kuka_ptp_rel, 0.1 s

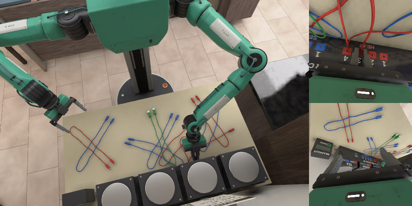R joints 83 94 -89 135 90 -56 -7, 425 -351 259, 35 36 -87, -72 69 0, 110. L joints 78 33 -113 93 31 -53 91, 693 165 51, 64 -1 -77, 1 100 0, 11. Torso joints 757. Base. Camera 801 -32 1098, -40 5 -91, 23 97 -4

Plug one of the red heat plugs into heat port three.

R: PTP_REL {A1 0.01, A2 0.22, A3 0.01, A4 0.21, A5 -0.02, A6 0.04, A7 -0.01}
L: PTP_REL {A1 0.12, A2 0.34, A3 -0.18, A4 0.99, A5 -0.45, A6 -0.50, A7 0.58}
L: GRIP(0.0)
